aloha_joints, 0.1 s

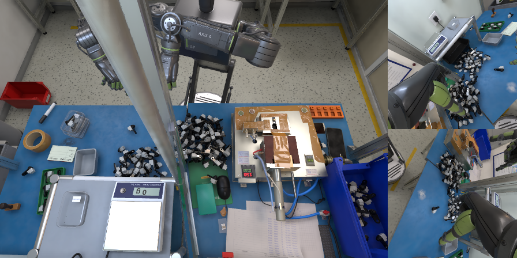R joints 89 71 -62 111 106 -81 -52, 436 -286 234, 37 -18 -91, 8 98 -16, 72, tips 15 -12 123, 15 105 124, 6 43 74, -10 40 66, -22 39 60. L joints 125 12 -84 97 88 -96 84, 425 -38 338, 0 0 -100, -100 0 0, 71, tips 15 12 123, 15 -104 124, 6 -44 75, -10 -40 66, -21 -39 60. Torso joints 444. Base. Camera 846 233 1014, -38 -15 -91, -31 95 -3
[2.176, 0.212, -1.465, 1.689, 1.543, -1.673, 1.474, 0.74, 0.015, 0.012, 0.123, 0.015, -0.104, 0.124, 0.006, -0.044, 0.075, -0.010, -0.040, 0.066, -0.021, -0.039, 0.060, 1.551, 1.246, -1.083, 1.944, 1.850, -1.416, -0.899, 0.75, 0.015, -0.012, 0.123, 0.015, 0.105, 0.124, 0.006, 0.043, 0.074, -0.010, 0.040, 0.066, -0.022, 0.039, 0.060, 0.444, 0.000, 0.000, 0.000]

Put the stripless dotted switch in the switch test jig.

[2.176, 0.212, -1.465, 1.689, 1.543, -1.673, 1.474, 0.74, 0.015, 0.012, 0.123, 0.015, -0.106, 0.124, 0.006, -0.044, 0.074, -0.010, -0.040, 0.067, -0.021, -0.039, 0.060, 1.554, 1.244, -1.080, 1.939, 1.875, -1.432, -0.888, 0.75, 0.015, -0.012, 0.123, 0.015, 0.106, 0.124, 0.006, 0.043, 0.074, -0.010, 0.040, 0.066, -0.021, 0.039, 0.060, 0.444, 0.000, 0.000, 0.000]
